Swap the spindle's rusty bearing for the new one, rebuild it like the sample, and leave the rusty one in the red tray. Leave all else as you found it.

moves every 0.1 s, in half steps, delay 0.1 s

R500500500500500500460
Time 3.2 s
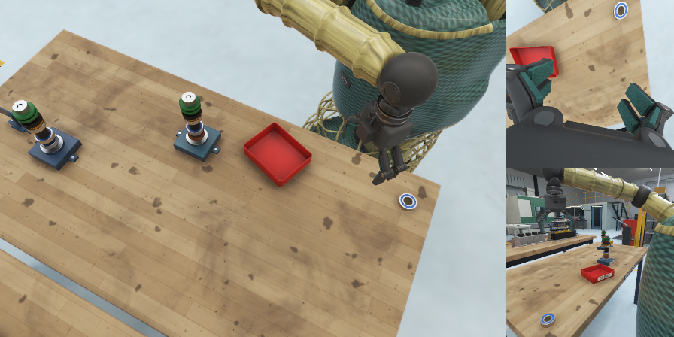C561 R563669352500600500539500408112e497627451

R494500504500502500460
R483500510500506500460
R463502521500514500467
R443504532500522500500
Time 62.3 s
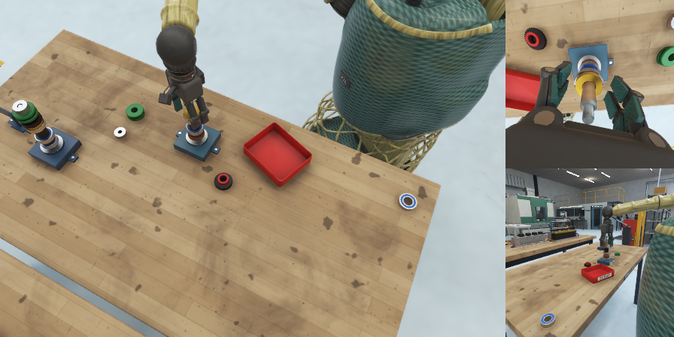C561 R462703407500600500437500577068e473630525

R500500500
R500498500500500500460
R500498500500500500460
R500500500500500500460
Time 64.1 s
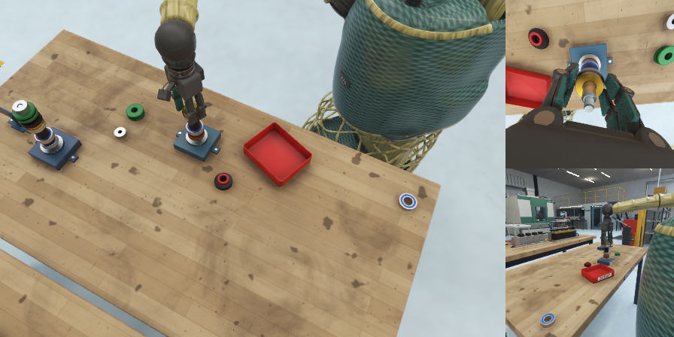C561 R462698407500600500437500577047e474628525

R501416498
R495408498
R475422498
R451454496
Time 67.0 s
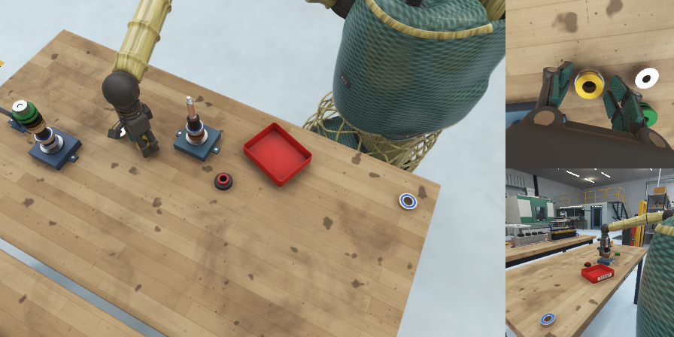C561 R422735404500600500437500577064e462653514

R500488500
R500472500
R503444499496498505500
R504422500489496510500
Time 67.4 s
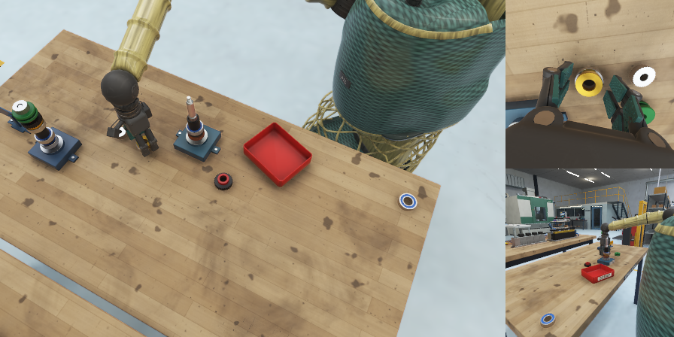C561 R422732404500600500437500577064e463652515

R507404503483494519500
R509398504480494522500
R514396502477492523500
R516396503474492524500
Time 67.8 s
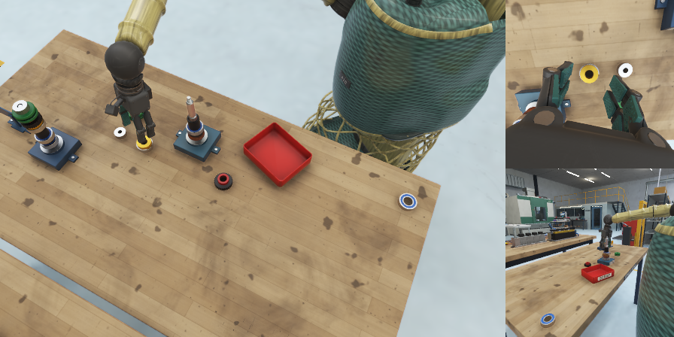C561 R423713404488599488434501575064e467642524

R524396504474492524500e524468570
R533398504477494523504e525470568
R543404501477494523500
R554412502475492522500
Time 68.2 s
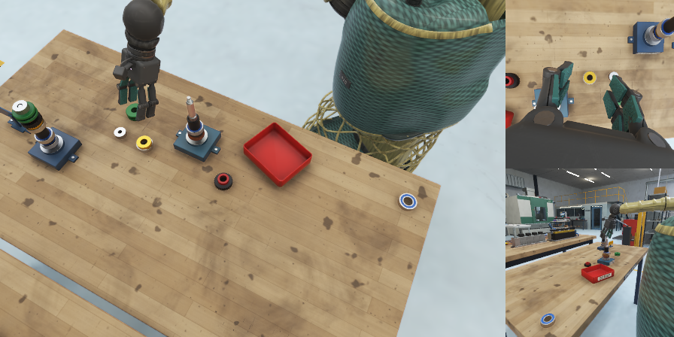C561 R429690405472591469429502571066e472634539

R570426504474492524500
R582442503476492525500
R594466500477492523500
R596490500478492521500
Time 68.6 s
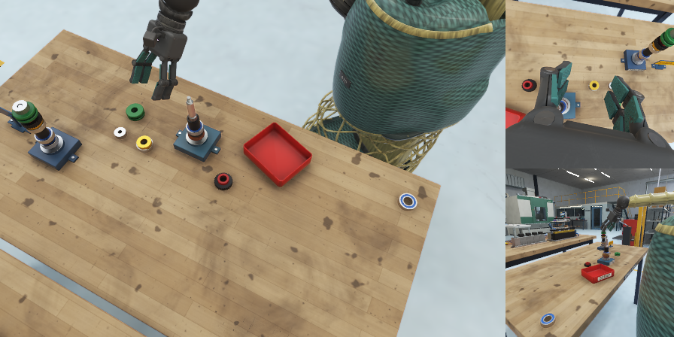C561 R443674406458577452425501566068e479627553

R578520501483494514500
R552548501490496509500e493518510
R527578499e479532497
R509598500e474540491
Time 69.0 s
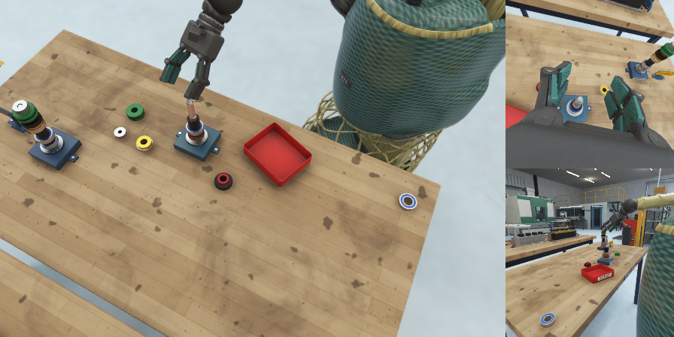C561 R460677406452564441422500563068e481627559

R500604500e471544487
R500604500e469546486
R500596500e470546485
R502586501e473544486
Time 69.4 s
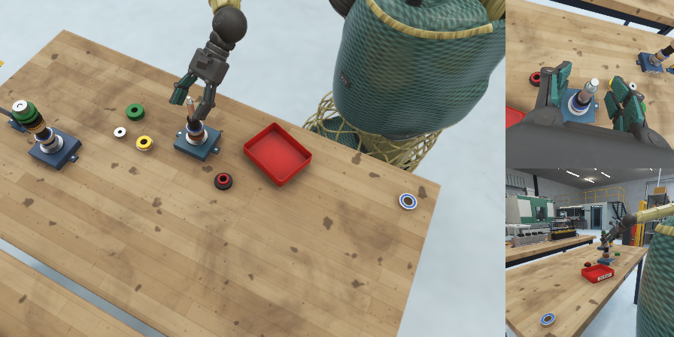C561 R461698406452564440422500563068e475636557

R500562500e481534489
R501536498
R503514499
R502504501
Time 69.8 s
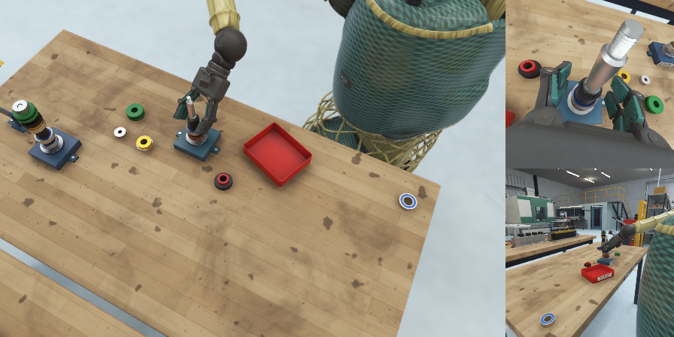C561 R461713406452564440422500563068e471644554

hold
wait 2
R501498498500500500460
R501498498500500500460
R500500500500500500460
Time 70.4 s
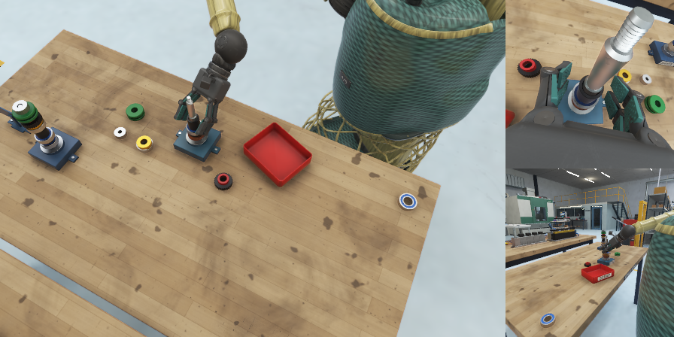C561 R461713406452564440422500563068e471644554

R500500500500500500460
R501500498500500500490
R501500498500500500490
R500494500500500500490
R500482500
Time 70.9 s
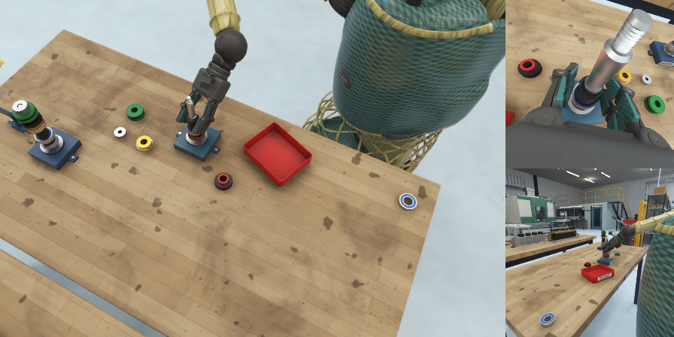C561 R461713406452564440422500563048e471644554

R500466500
R503446499
R502424501
R503400503
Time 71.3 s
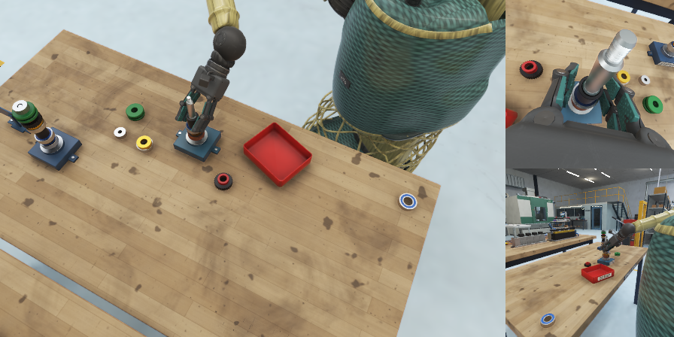C561 R461710406452565441422500563048e472641555

R503392503
R502386501e531458514
R504386502e529462513
R500422500e524468506
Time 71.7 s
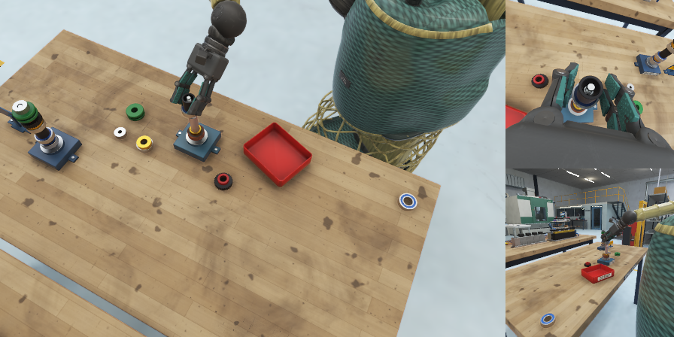C561 R461688406452564440422500563048e478632558

R488442503e518480510
R472448514
R450462530
R425486541
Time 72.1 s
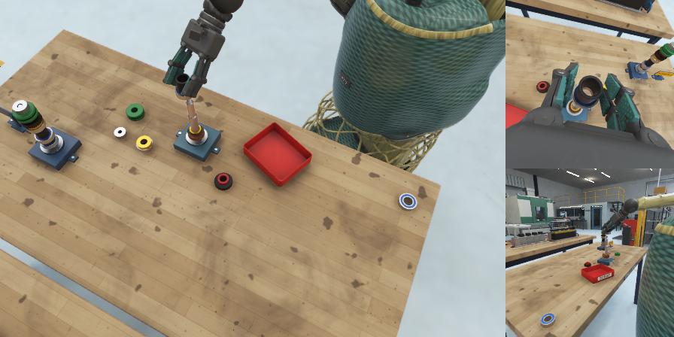C561 R459673407452564441422500563048e483627561

R414516543
R419544541
R433566534
R450584529
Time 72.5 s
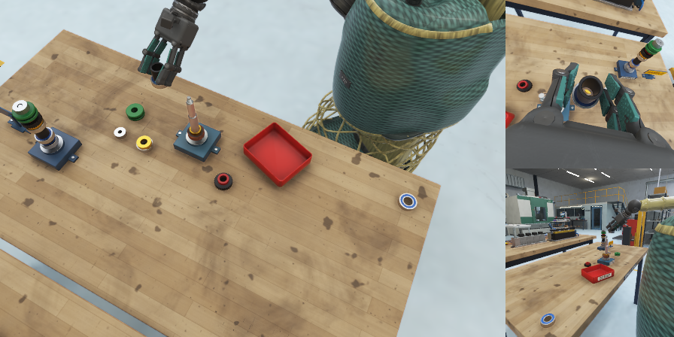C561 R441676416452564440422500563048e482634570

R463594521e481552514
R474600515e479552508
R483602510e480548502
R490602507e479548497
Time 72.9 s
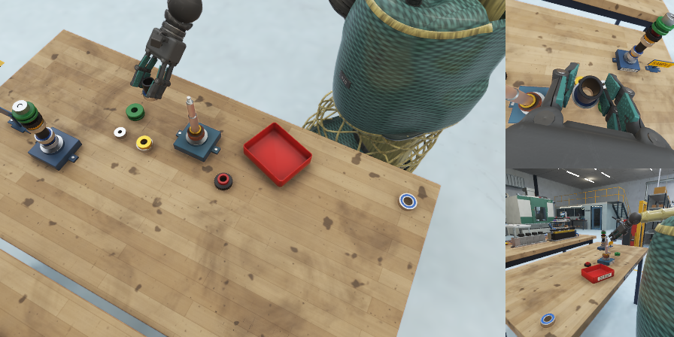C561 R432696421452564440422500563048e478645573

R496602505
R499602502
R502592501
R502574501
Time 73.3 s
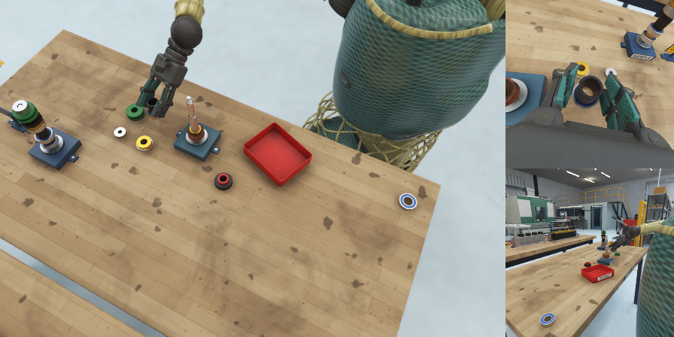C561 R430719422452564440422500563048e473656573

R502550501
R502532501
R502516501
R502508501
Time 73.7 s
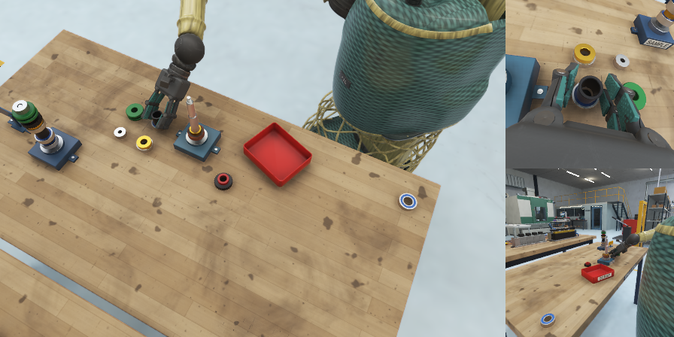C561 R430731422452564440422500563048e471662572

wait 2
R502504501
R503502499503500499516
R503500499
hold
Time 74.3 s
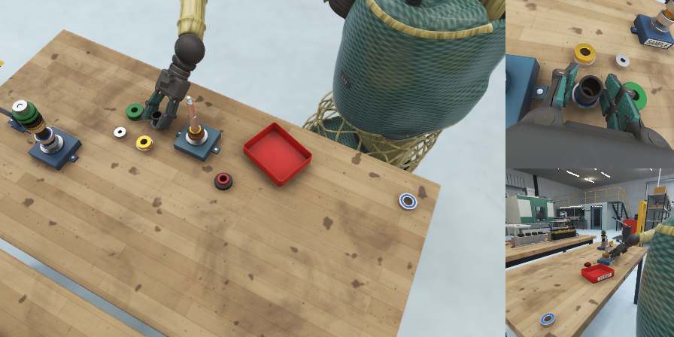C561 R430731422452564440422500563053e471662572

R500498500
hold
R500488500
R503472499
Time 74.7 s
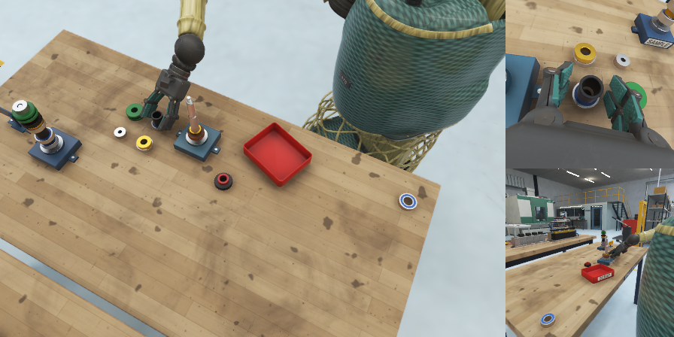C561 R430731422452565441422500563064e471662571

R507446499
R516428498e515468511
R542428499
R568444499500500500489
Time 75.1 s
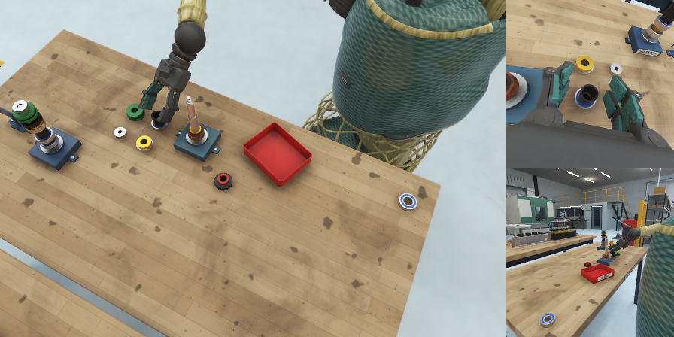C561 R433719422452564441422500563064e473657573

R589468497
R601490498
R606504498
R602508497
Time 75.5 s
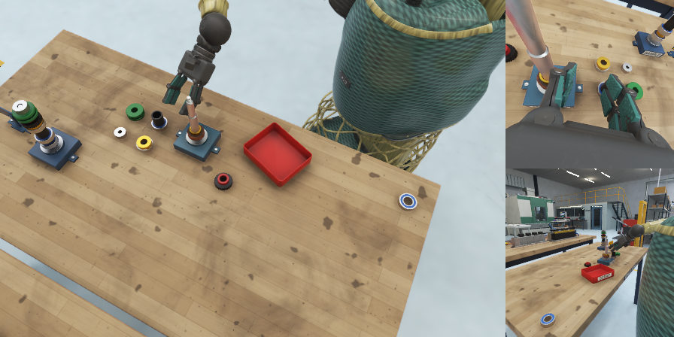C561 R453713422452564441422500563053e475652574

R585508489
R561508481
R523508462
R490508448e477500444
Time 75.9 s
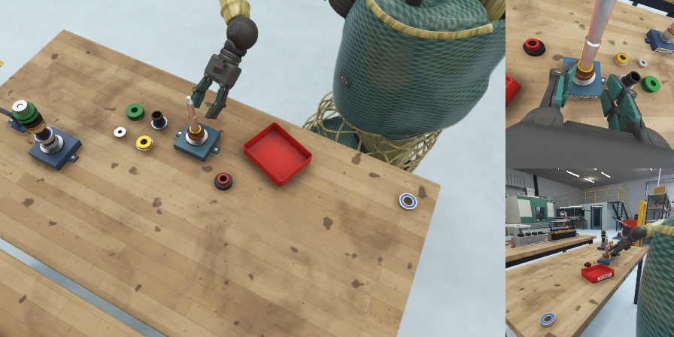C561 R469715419452564440422500563053e474649569

R471506446
R465504454
R473500466
R482500477
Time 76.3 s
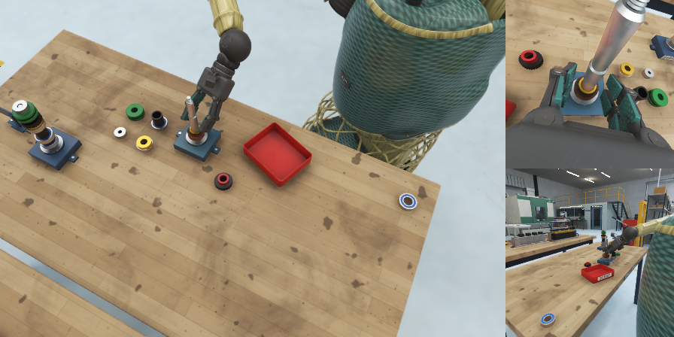C561 R463716408452565441422500563053e470649558

R492500488
R497500497
hold
R500498500500500500460
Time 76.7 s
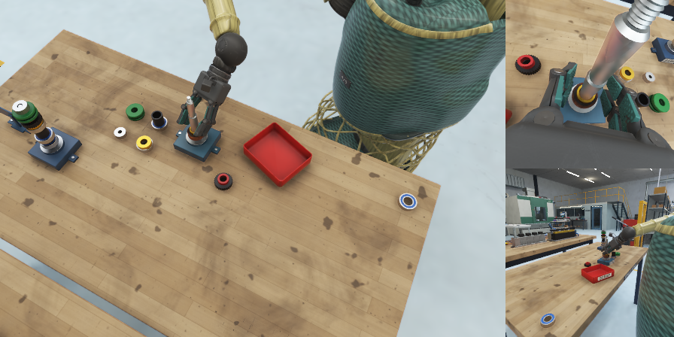C561 R461716406452564441422500563053e469649555

R500498500500500500460
R500498500500500500460
R500500500500500500467
hold
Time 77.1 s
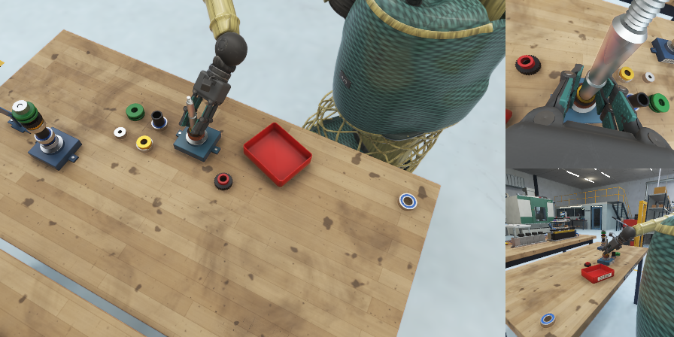C561 R461716406452564440422500563033e469649555

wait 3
R500486500
R500468500
R500438500
R500416500
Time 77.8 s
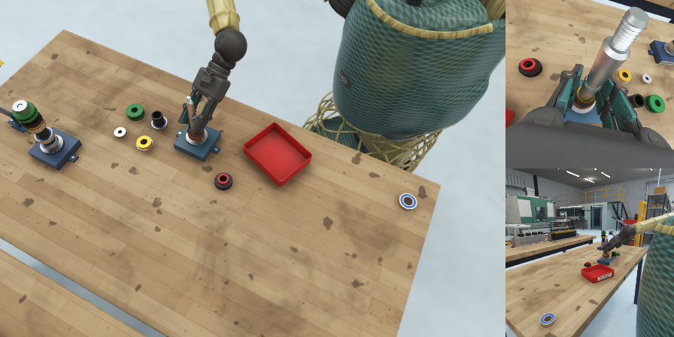C561 R461711406452565440422500563033e470647556

R500396500e529450515
R500390500e529452513
R498388499e530452511
R500392500499500502500e530456511
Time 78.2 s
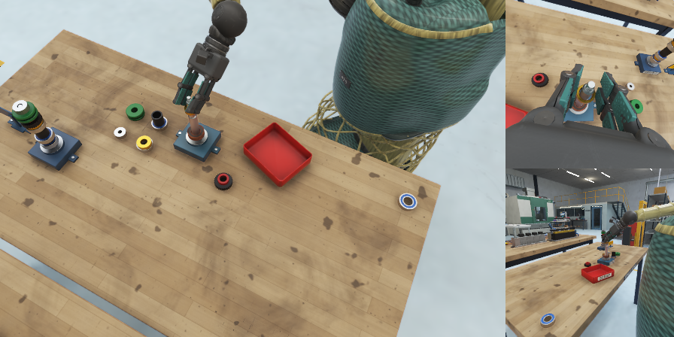C561 R461689406452565441422500563033e476637558

R493410510e524472519
R484436526
R465464555
R452488579
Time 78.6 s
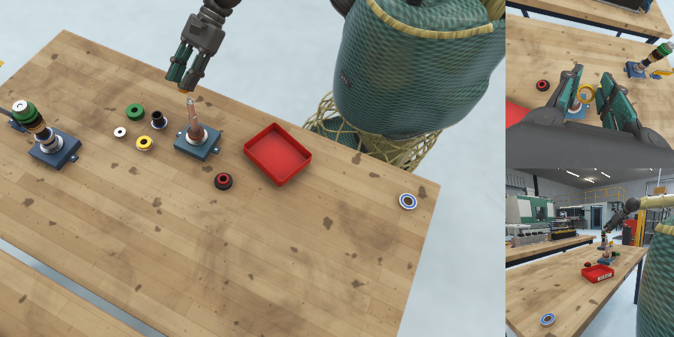C561 R459672410452564440422500563033e481630563

R447516591
R449540587
R457566573
R467582560e504566556
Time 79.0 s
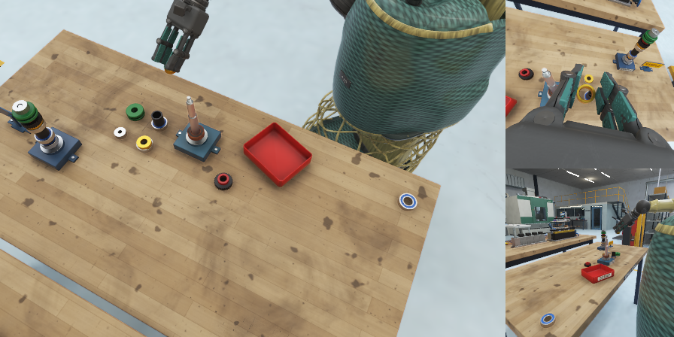C561 R448677429452564440422500563033e485640581

R474596545
R481604533
R488608523
R494610515
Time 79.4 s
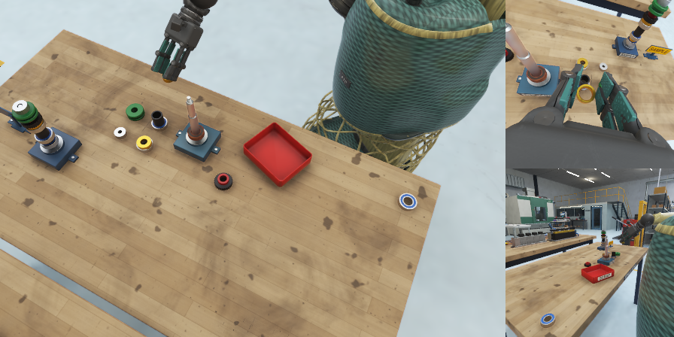C561 R442698439452564440422500563033e485653591

R496610509
R498606504e482554501
R502590501e484546497
R502572501e487534494
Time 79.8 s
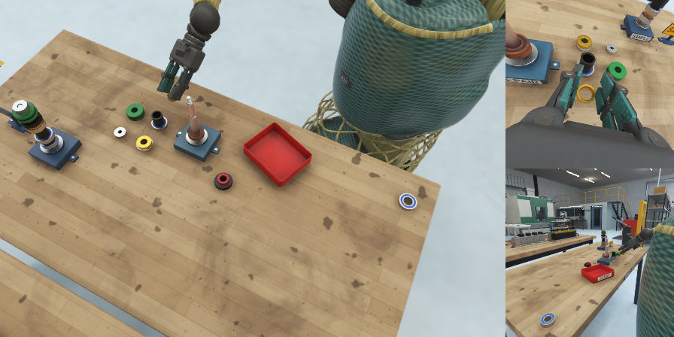C561 R441722440452564440422500563033e482664593

R502548501
R502530501
R500512500
R501502498
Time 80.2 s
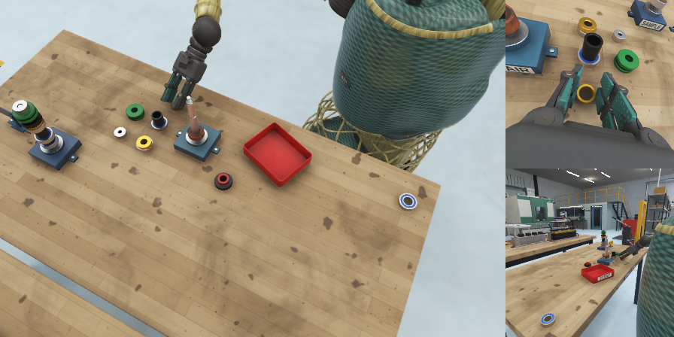C561 R441732441451564440422500563033e480669592

R501502498
hold
R500502500500500500516
hold
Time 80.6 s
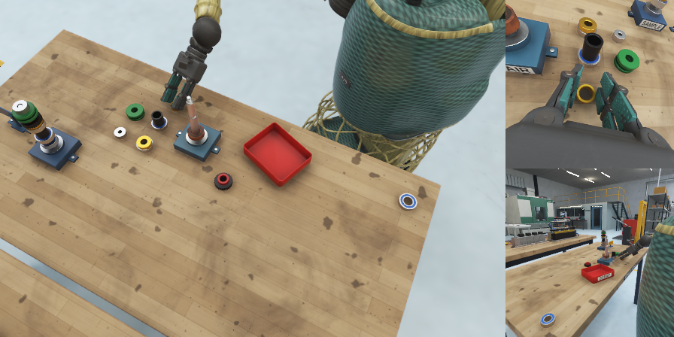C561 R441732441451564440422500563033e480670592

hold
hold
R501496498
R500486500
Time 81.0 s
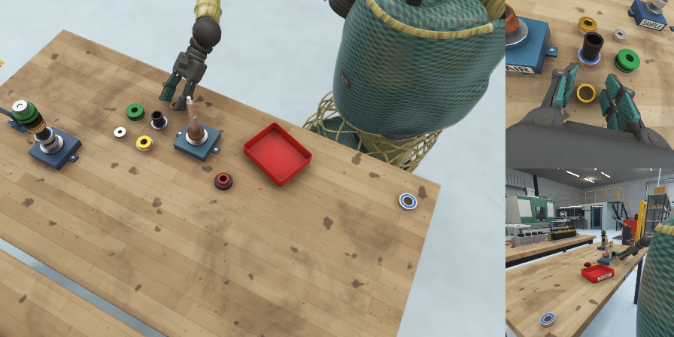C561 R441732441452564440422500563049e480670592

R501472498
R509450495
R521434487501500498519
R544444474
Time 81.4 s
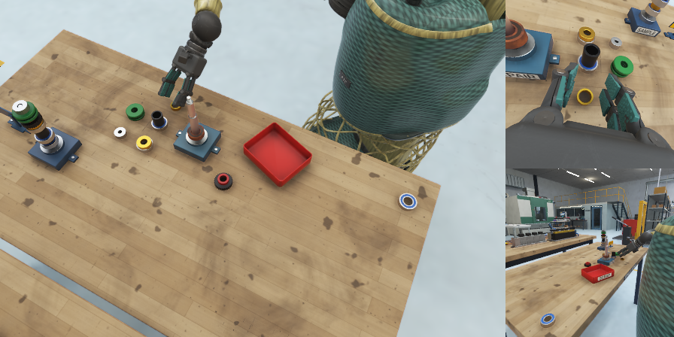C561 R442724440452564440422500563049e481667592

R569466458
R583488449
R589500445e468484434
R584504443e465488426
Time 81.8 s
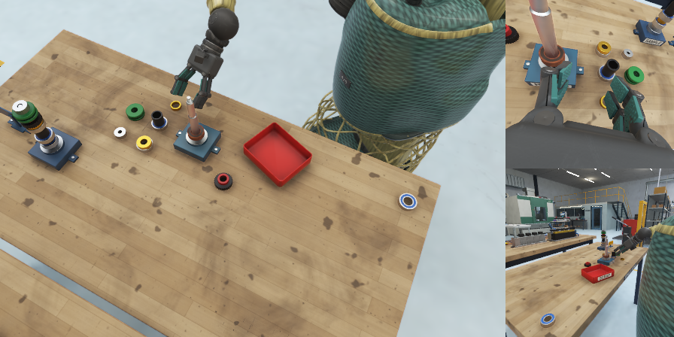C561 R458718431452564441422500563068e479659585

R568504438
R532504431
R494508428
R471506437
